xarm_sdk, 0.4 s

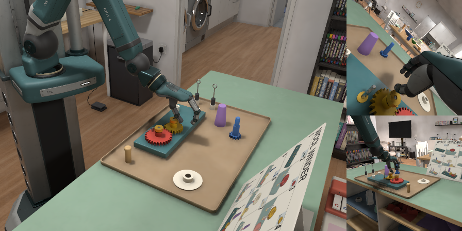R 509 286 82, 25 14 -96, 83 47 29, 31, tips 16 27 124, 22 73 126, 4 73 125. Camera 1184 -315 640, -67 54 -52, 61 79 4
arm.set_servo_cartesian([509.0, 285.7, 82.5, 163.1, -0.1, 119.7])
arm.set_gripper_position(274)
arm.move_thumb(15.5, 27.1, 123.6)
arm.move_index(21.6, 73.3, 125.8)
arm.move_middle(3.9, 72.7, 124.9)

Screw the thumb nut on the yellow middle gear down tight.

arm.set_servo_cartesian([508.3, 273.3, 81.5, 163.2, -0.3, 118.8])
arm.set_gripper_position(370)
arm.move_thumb(14.9, 15.9, 124.5)
arm.move_index(21.6, 74.0, 125.8)
